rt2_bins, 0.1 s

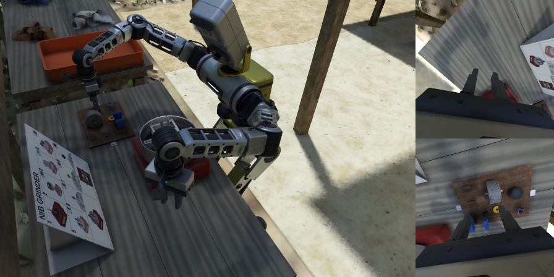R 515 -294 149, 0 0 -100, -6 -100 0, 60. L 500 410 281, 0 0 -100, 58 -82 0, 30. Base. Camera 709 898 990, -40 -62 -68, -86 52 3

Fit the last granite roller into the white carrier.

0 131 121 122 128 128 128 116 128 128 128 128 128 128 185 128 128 128
